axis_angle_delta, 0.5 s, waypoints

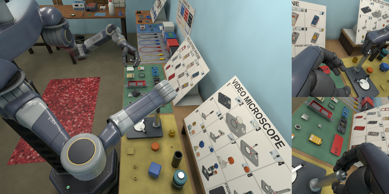R 553 -73 165, 0 -1 -100, 16 99 0, 17, tips 13 28 124, 24 59 125, 6 60 125, -10 40 58, -21 40 53. L 425 172 248, -10 -81 -57, -99 12 0, 30, tips 15 -24 124, 24 -69 126, 6 -69 125, -10 -40 66, -22 -39 60. Base. Camera 461 -567 739, 5 70 -71, 100 -6 1

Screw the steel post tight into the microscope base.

right position: -0.2 -0.1 0.0; rotation: 0.01 0.00 -1.00 42.9; gripper: 0.2; thumb: 0.6 2.0 -0.6; index: -0.2 -1.0 -0.3; middle: -0.1 -1.1 -0.5; ring: -0.1 0.2 -0.2; little: 0.0 0.1 -0.1
left position: 0.0 0.0 0.0; gripper: 3.0; thumb: 0.0 0.0 0.0; index: 0.0 0.0 0.0; middle: 0.0 0.0 0.0; ring: 0.0 0.0 0.0; little: 0.0 0.0 0.0
base: 0.0 0.0 0.0
